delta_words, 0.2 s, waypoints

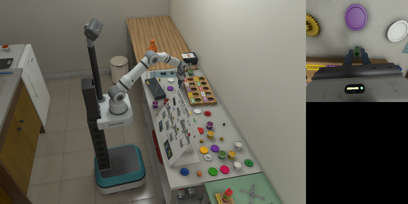R 274 1418 1816, 0 100 0, -24 0 97, 25. Base. Camera 1462, 1 67 74, 100 -1 0

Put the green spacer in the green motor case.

R right 0 tipaway 0 close 15
